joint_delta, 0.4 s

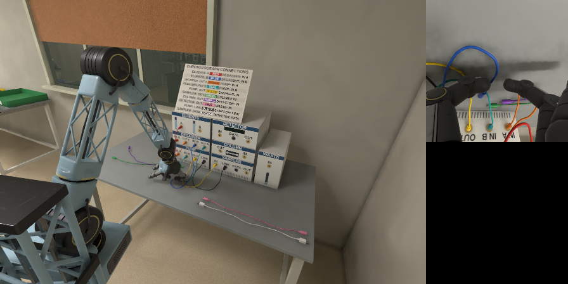R joints 13 24 -5 131 64 14 -166, 619 -127 23, 37 7 -93, 4 99 9, 21, tips 0 -23 158, 30 125 157, 0 21 160, -30 125 157. Torso joints 395. Base. Camera -340 -492 774, 88 13 -45, 16 -99 4

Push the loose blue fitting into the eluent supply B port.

R576524587500528458458501t500500500i500500500m500500500r500500500 B500500500
